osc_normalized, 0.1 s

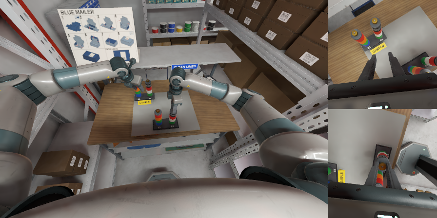R 545 -107 210, 0 0 -100, -100 -8 0, 24. L 690 114 272, 39 -17 -91, -39 -92 0, 40. Base. Head -5 54. Camera 130 -6 798, 58 -5 -81, -9 -100 0

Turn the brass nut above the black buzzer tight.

[0.000, 0.000, 0.000, 0.000, 0.000, 0.000, 0.39, 0.000, 0.000, 0.000, 0.000, 0.000, 0.000, 0.38, 0.000, 0.000, 0.000, 0.000, 0.000]
